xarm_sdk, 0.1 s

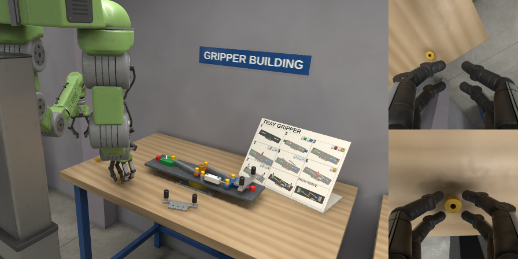R 403 108 877, 0 0 -100, 1 -100 0, 26, tips 19 -21 146, 18 21 146, -18 21 146, -18 -21 146. L 426 402 1010, 0 0 -100, -83 55 0, 23, tips 19 19 146, 18 -19 146, -18 -19 146, -18 18 146. Base. Camera -469 -825 1534, 80 52 -32, 55 -83 4
right.set_servo_cartesian([402.7, 107.9, 876.8, 179.8, 0.2, 0.6])
right.set_gripper_position(175)
right.move_thumb(18.6, -20.8, 146.0)
right.move_index(18.4, 21.1, 145.8)
right.move_middle(-18.4, 20.5, 145.9)
right.move_ring(-18.4, -20.7, 145.8)
left.set_servo_cartesian([425.5, 402.3, 1010.4, -180.0, 0.0, -123.5])
left.set_gripper_position(152)
left.move_thumb(18.6, 19.3, 146.2)
left.move_index(18.4, -19.3, 146.4)
left.move_middle(-18.4, -19.4, 146.2)
left.move_ring(-18.4, 18.4, 146.0)
base.move(0.0, 0.0, 0.0)

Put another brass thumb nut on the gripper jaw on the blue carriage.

right.set_servo_cartesian([402.4, 108.0, 873.2, 179.9, 0.2, 0.7])
right.set_gripper_position(79)
right.move_thumb(18.6, -19.8, 146.0)
right.move_index(18.4, 19.2, 145.8)
right.move_middle(-18.4, 18.5, 145.9)
right.move_ring(-18.4, -18.8, 145.9)
left.set_servo_cartesian([425.6, 402.2, 1010.5, -180.0, 0.0, -123.5])
left.move_thumb(18.6, 19.4, 146.2)
left.move_index(18.4, -19.9, 146.4)
left.move_middle(-18.4, -19.5, 146.1)
left.move_ring(-18.4, 18.5, 145.9)
base.move(0.1, -0.1, 0.0)
